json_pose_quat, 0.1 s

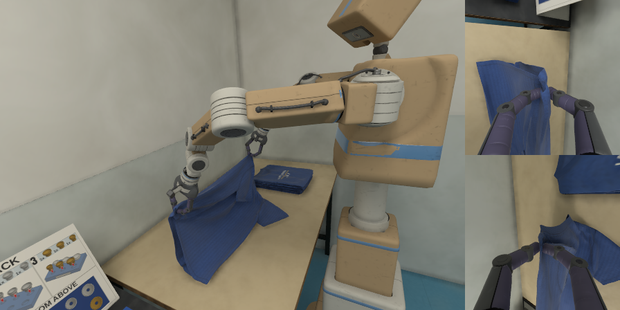R 592 -288 266, 50 0 -87, -87 1 -50, 0, tips 0 -10 144, 0 5 142. L 596 319 260, 50 0 -86, 86 0 50, 2, tips 0 13 145, 0 -6 143. Base. Camera 32 858 692, 48 -82 -31, -87 -48 -9
{"right": {"position": [0.592, -0.288, 0.266], "rotation": [0.185, -0.681, 0.685, -0.182], "gripper": 0.000, "thumb": [0.000, -0.010, 0.144], "index": [0.000, 0.005, 0.142]}, "left": {"position": [0.596, 0.319, 0.260], "rotation": [0.184, 0.683, 0.682, 0.186], "gripper": 0.002, "thumb": [0.000, 0.013, 0.145], "index": [0.000, -0.006, 0.143]}, "base": [0.000, 0.000, 0.000]}

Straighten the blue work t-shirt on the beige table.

{"right": {"position": [0.582, -0.289, 0.253], "rotation": [0.187, -0.676, 0.691, -0.178], "thumb": [0.000, 0.009, 0.134], "index": [0.000, -0.017, 0.129]}, "left": {"position": [0.597, 0.319, 0.245], "rotation": [0.185, 0.687, 0.677, 0.188], "gripper": 0.000, "thumb": [0.000, -0.008, 0.134], "index": [0.000, 0.019, 0.128]}}
